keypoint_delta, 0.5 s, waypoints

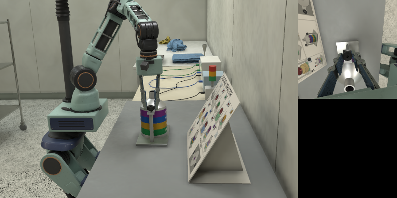R -8 412 1346, 0 100 0, -100 0 -8, 29. Base. Camera 1442, -1 28 96, 100 4 0

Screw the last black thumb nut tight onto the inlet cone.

R500502500478501463521500537
